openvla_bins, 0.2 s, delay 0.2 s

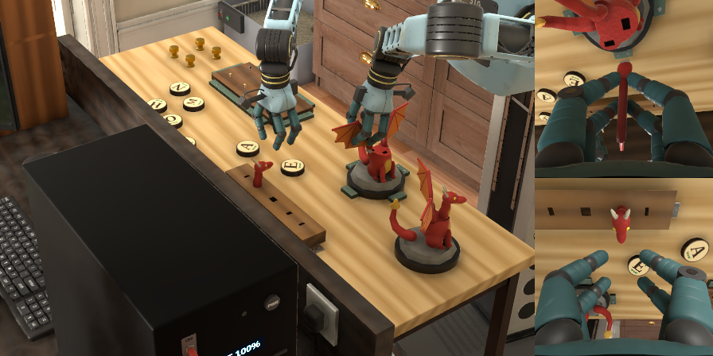R 20 -90 1933, 3 81 58, -56 -47 68, 33, tips 18 -25 131, 19 25 131, -19 25 131, -19 -24 131. L 202 -85 1907, -23 83 51, 36 56 -75, 2, tips 18 9 129, 19 -9 130, -19 -7 130, -19 6 130. Base. Camera 1931, -1 -82 -57

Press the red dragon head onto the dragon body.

127 129 128 128 128 128 74 128 128 128 128 128 128 128 128 128 128 128 128 128 127 129 127 128 128 0 128 133 134 128 124 138 128 123 139 128 133 139 128 128 128
